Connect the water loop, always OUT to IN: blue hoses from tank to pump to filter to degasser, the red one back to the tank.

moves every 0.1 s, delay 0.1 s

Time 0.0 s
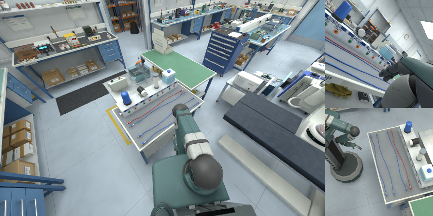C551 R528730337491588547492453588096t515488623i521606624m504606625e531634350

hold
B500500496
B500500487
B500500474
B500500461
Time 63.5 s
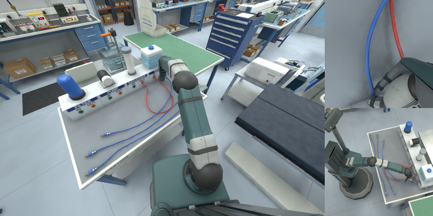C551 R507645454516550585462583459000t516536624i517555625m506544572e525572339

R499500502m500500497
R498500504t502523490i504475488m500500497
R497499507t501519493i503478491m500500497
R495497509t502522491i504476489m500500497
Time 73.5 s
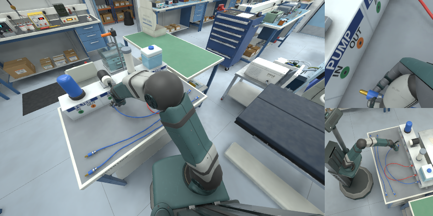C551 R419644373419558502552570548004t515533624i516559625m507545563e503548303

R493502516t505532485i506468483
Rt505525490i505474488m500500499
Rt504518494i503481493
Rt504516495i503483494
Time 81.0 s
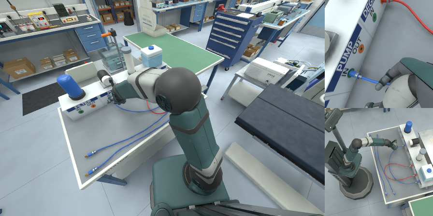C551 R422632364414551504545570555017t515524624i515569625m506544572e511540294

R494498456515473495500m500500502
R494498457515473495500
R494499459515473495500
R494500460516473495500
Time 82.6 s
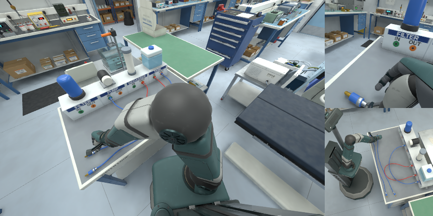C551 R413647301457585469440499580017t515525625i515569625m506544575e510537278

hold
hold
hold
R492508493499499501500
R485516486498498501500
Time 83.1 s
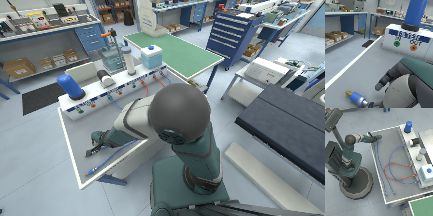C551 R413647301457585469440499580017t515525625i515569625m506544575e509537278

R484517486498498500500
R488513490499498501500t500505500i500495500
R494507494
R498503497t500505500i500495500
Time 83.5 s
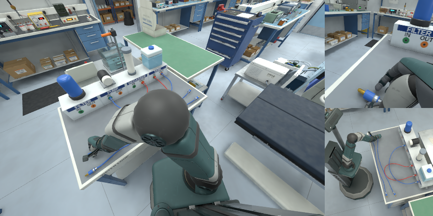C551 R407653295457584466437500578016t515526625i515568625m506544575e501541279

Rt499505500i500495500
Rt499504500i500495500
Rt499505500i501495500
R500501501t499501500i500499500
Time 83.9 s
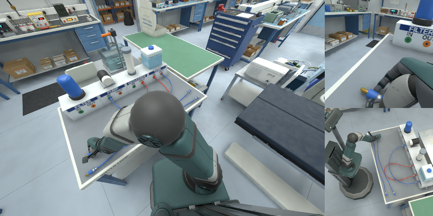C551 R406654295457584466437500578007t516531625i515562626m506544575e500541278

Rt500514495i502487495m500500498
Rt502527488i505474488m500500497
Rt503537482i507466482
Rt503535483m500500497
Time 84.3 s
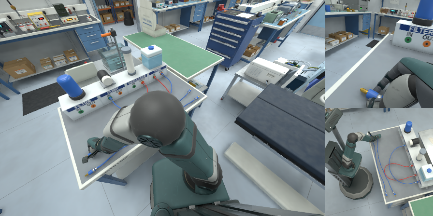C551 R406654295457584466437500578004t516533624i516560625m506544573e500541278

Rt502529488i505473487m500500497
R500501500t501521492i504479492m500500497
Rt500515495i502485495m500500497
Rt501517494i502483493m500500497
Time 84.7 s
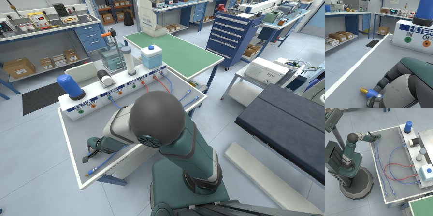C551 R406654295457584466437500578004t517534624i516560625m507544570e500541279

Rt501521492i502478491m500500497
Rt502524490i504475489m500500497
Rt503528488i504472486m500500497
Rt503531486i504469484m500500497
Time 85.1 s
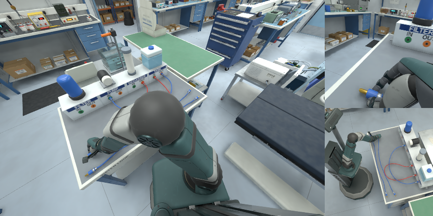C551 R406654295457584466437500578004t516534624i518560625m507544566e500541278

Rt504534484i506466482m500501498
R500500501499501500500t504534483i507467482
R498489505495505499500
R495478510490510499500t503531485i506469484m500500499
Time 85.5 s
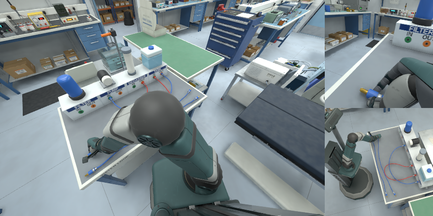C551 R406654295457583465438500578004t516534624i516560625m507545563e500541278

R494477514486516500500t502524490i504475489
R493484517483519500500t501517494i503482493m500500498
R491490519481521500500t502520492i503479491m500500499
R491493519481522500500t504524491i502475489
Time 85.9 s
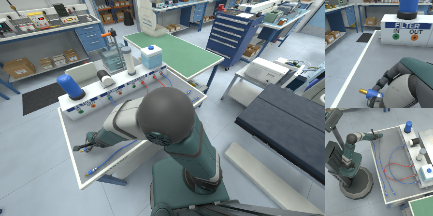C551 R403645300449576460455517588004t515534624i519560625m507545562e504539279

R491494519481522500500t505528488i503472486m500500501
R491495520482523500500t506531486i504469484
R491497522483523500500t507534483i507467482
R490497523483523500500
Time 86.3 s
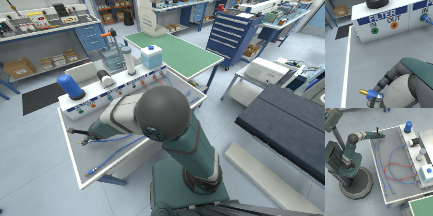C551 R399642308435564459486543589004t515534624i516560625m507545562e502540281

R489498525484524500500
R488499527484524500500
R487500530485524500500
R486502532485525500500
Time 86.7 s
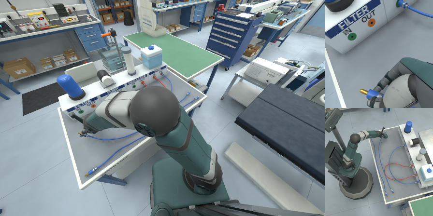C551 R393641318422555469515564575003t516534624i516560625m507545562e498544284

R484503535486525500500
R483504537487525500500
R482507539489522500500
R481508538491518500500
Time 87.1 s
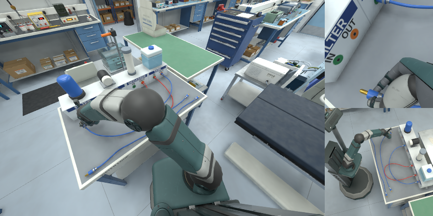C551 R386642334414550489539578549003t516534624i516560625m507545562e491551291

R481507533496510500500
R484504526
R491501515501501500500t506531486i506469485
Rt505524490i504476489m500500499
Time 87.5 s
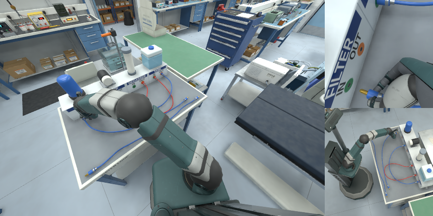C551 R378645348414550499547581536003t516534624i516560625m507545562e483561298

Rt505517494i503483493
Rt504515495i501484494
Ri499483493
R500500500t504515495i501483494m500500501
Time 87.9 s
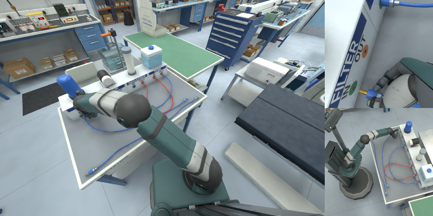C551 R377645349413550500547581536004t516534624i517561625m507545561e482562298

hold
R499499501498503500500
R497498502496507499500
R496498503495506498500
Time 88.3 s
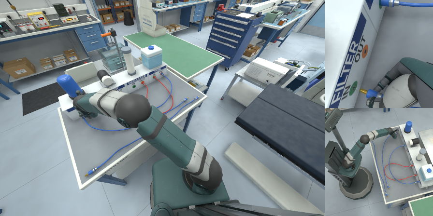C551 R377645350413550500547581536004t517534624i515561625m507545562e482562298

R496500504
R497500505499501500500
R497500505
R496499504500500500500
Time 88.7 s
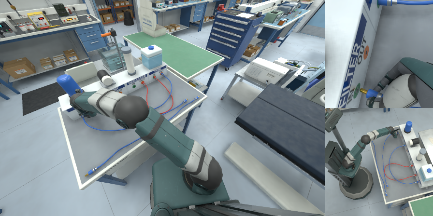C551 R375645351414552504550582528004t517534624i515561625m507545562e480565299

R496499504
R498499504
hold
Rt504517494i503482493
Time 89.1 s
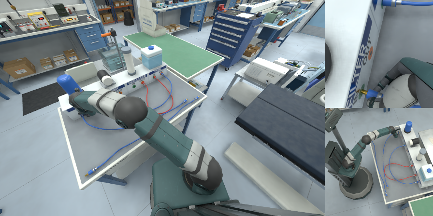C551 R374645353415552504551581528004t516533624i515560625m507545562e479567300

Rt504521492i504479491
Rt505524490i505475489
R499501502501499501500t505529488i506471486
R497502504503498504500t506532485i507468483
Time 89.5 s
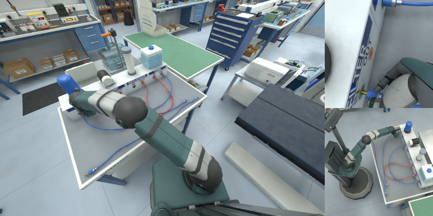C551 R374645353415552504551581528004t516534624i516560625m507545562e479567300

R496502506503498504500t506534484i507467482
R495500508502499502500
R495500507t507533484
hold
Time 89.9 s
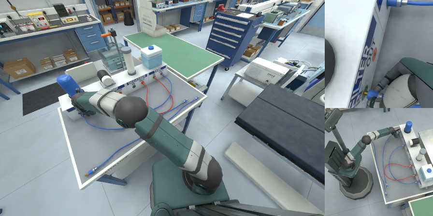C551 R373645355413548503547582533003t515534624i516560625m507545562e479568301

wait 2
Rt509531485i507468483
R498500502t504516495i503483494
R499500501t500499500i500501500
Rt500498500i500502500
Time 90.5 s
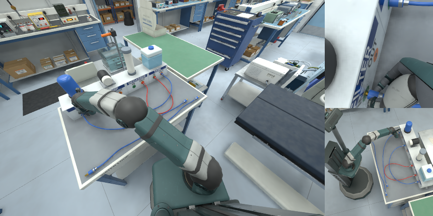C551 R372645355413549503547582533004t514534624i516560625m507545562e479568301

R500500500500501501500t500496500i500504500
R502501497499502502500t501493500i500505500m500499503
R505501493499504503500t502493500i500506500m500499504
R508502490498506504500t501496500i500503500m500498508
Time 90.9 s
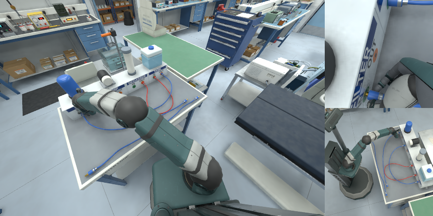C551 R373645355412547504546583532009t514531624i515564625m507545562e480567301

R509502488497507506500t501501500i500499500m499499510
R508501490497508506500t501509499i501492499m499500507
R506501493497507505500t500504501i500496500m500501504
R503501496498505504500t500503501i500496500
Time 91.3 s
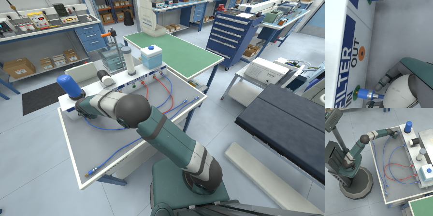C551 R376646351409540512542587524011t516528624i516566625m506543573e482562298

Rt499501501i499497501m500500501
R500500500499501500500t500504500i500496500
Rt499505500i500495500
Rt500505500i501494500
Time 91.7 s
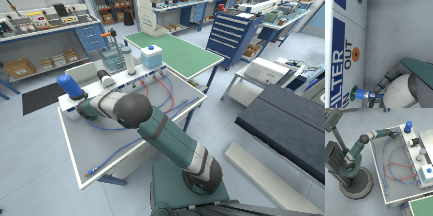C551 R377646350409537516540589520005t515532625i515561626m506543574e483561297

Rt500505500
Rt500502499i500497499
Rt501511496i502489496m500500498
Rt502520492i503481491m500500497
Rt503527489i505474488
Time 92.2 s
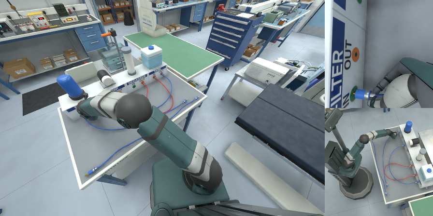C551 R377646350409538516540589520000t515536624i516557626m506543574e483561297

Rm500500497
R500500501t503526489i505475488m500500497
R498499502m500500497
R497499503m500500497
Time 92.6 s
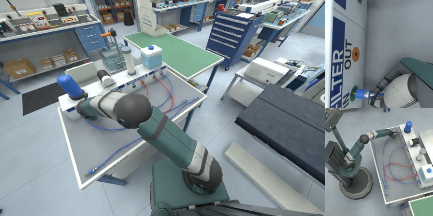C551 R376646350409538516540589520000t515537624i516556625m506544570e483561297

R494498506t504528487i506472486m500500497
R492496508m500500497
R491495509t505527488m500500497
R490495510501500501500m500500497
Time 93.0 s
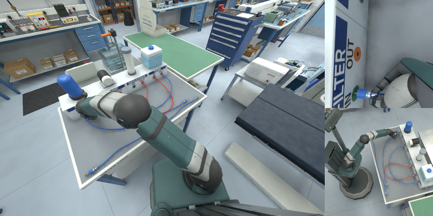C551 R375646351409539516541589520000t513539623i516557626m506544567e482562298

R490496510
R492497509m500501498
hold
hold
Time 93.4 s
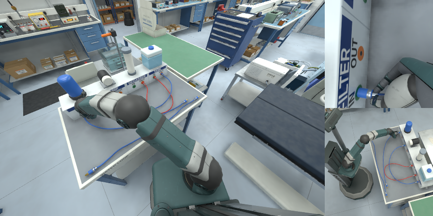C551 R374645352409539515542589520000t512540623i516558626m506544564e481563299

R496498505t506525489i506471486
R500500501t505518493i504478490m500500502
R501500500t503500499i501496497m500499506
R501500500t502493501i499503500m500500507
